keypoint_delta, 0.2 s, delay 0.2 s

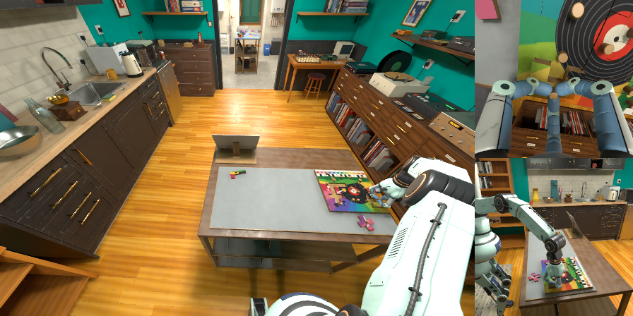R 706 719 401, -1 100 0, 31 0 95, 7, tips 0 -12 132, 10 5 132, -10 5 132. Base. Camera 1563, 0 72 70, 100 0 0

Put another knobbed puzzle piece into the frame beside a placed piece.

R501510500502500506498500494t500507495i490493492m510494493 B500500500
